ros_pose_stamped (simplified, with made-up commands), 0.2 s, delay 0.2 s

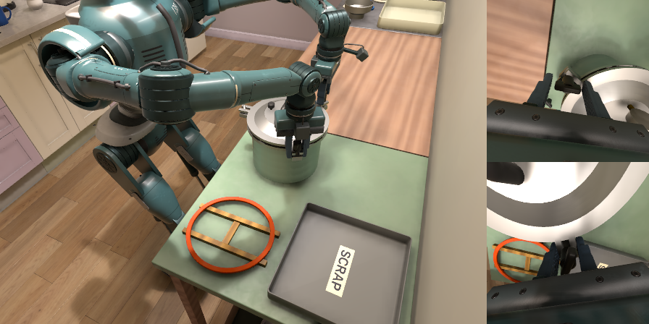R 502 -40 921, 0 -1 -100, 86 50 0, 29. L 503 195 950, 0 0 -100, 1 -100 0, 51. Base. Camera 671 -633 1486, -34 63 -70, 90 44 -5
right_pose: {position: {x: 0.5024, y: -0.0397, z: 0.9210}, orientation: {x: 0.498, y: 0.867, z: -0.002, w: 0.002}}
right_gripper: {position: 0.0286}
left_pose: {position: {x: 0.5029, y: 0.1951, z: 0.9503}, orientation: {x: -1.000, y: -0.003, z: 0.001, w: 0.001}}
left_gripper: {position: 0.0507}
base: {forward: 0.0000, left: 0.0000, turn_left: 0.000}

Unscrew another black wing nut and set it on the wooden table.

right_pose: {position: {x: 0.5025, y: -0.0397, z: 0.9211}, orientation: {x: 0.498, y: 0.867, z: -0.002, w: 0.002}}
right_gripper: {position: 0.0002}
left_pose: {position: {x: 0.5027, y: 0.1949, z: 0.9504}, orientation: {x: -1.000, y: -0.003, z: 0.001, w: 0.001}}
left_gripper: {position: 0.0287}
base: {forward: 0.0001, left: -0.0001, turn_left: 0.000}
